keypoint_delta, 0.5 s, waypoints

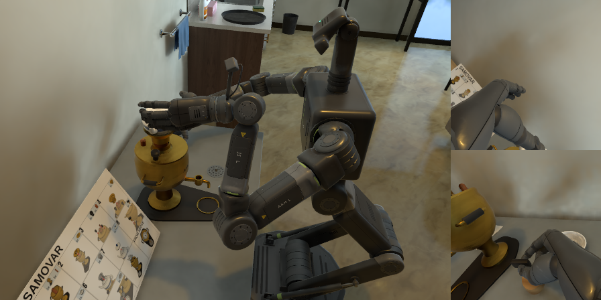R -142 828 1104, 15 52 -84, -98 0 -18, 0, tips 15 37 124, 16 58 126, 7 44 65, -10 40 58, -21 40 52. L -129 406 738, -65 24 72, 74 1 67, 96, tips 15 12 123, 21 -106 124, 4 -106 125, -13 -107 122, -28 -104 102. Base. Camera 921, 4 60 80, 100 -6 0

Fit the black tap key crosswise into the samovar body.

R501475500498500499498500499t502514495i502486495m500500498r500501499l500501499 L500500500500500500500500499 B500500500
